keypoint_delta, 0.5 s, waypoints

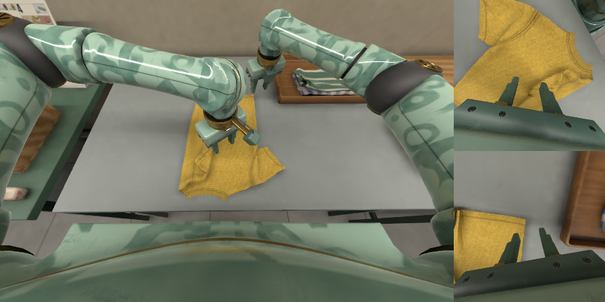R 123 404 478, 0 98 18, 94 -7 34, 40. L -10 381 216, 2 100 3, -82 3 -57, 44. Base. Head 0 63. Camera 1271, 0 89 45, 100 0 0

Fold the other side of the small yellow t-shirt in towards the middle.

R476521519498495530506501490 L589522478485498524508501456 B500500500
